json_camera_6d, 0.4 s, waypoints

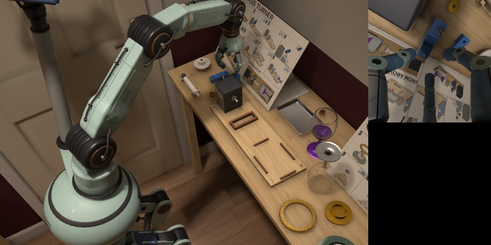R 185 -224 1454, 11 64 76, -49 -64 60, 48, tips 0 -32 147, 28 16 147, -27 16 147. Base. Camera 1101, -13 -64 -75
{"arm": {"position": [0.185, -0.224, 1.454], "rotation": [-0.867, 0.437, -0.238, -0.485, -0.637, 0.600], "gripper": 0.048, "thumb": [0.000, -0.032, 0.147], "index": [0.028, 0.016, 0.147], "middle": [-0.027, 0.016, 0.147]}, "base": [0.000, 0.000, 0.000]}

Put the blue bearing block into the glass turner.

{"arm": {"position": [0.189, -0.183, 1.504], "rotation": [-0.855, 0.458, -0.244, -0.504, -0.620, 0.602], "gripper": 0.048, "thumb": [0.000, -0.032, 0.147], "index": [0.028, 0.016, 0.147], "middle": [-0.028, 0.016, 0.147]}, "base": [0.000, 0.000, 0.000]}
